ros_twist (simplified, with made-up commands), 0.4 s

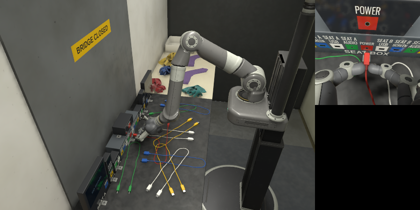R 666 189 50, 73 5 -68, 6 -100 -2, 5, tips 0 -17 159, 30 126 155, 0 11 161, -30 126 155. Camera 225 1206 1047, 24 -78 -58, -96 -27 -3

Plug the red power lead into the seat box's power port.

twist: {linear: {x: 0.021, y: 0.002, z: 0.000}, angular: {x: 0.00, y: 0.00, z: 0.00}}
gripper: {position: 0.000}
thumb: {thumb_x: 0.000, thumb_y: 0.000, thumb_z: 0.000}
index: {index_x: 0.000, index_y: 0.000, index_z: 0.000}
middle: {middle_x: 0.000, middle_y: 0.000, middle_z: 0.000}
ring: {ring_x: 0.000, ring_y: 0.000, ring_z: 0.000}
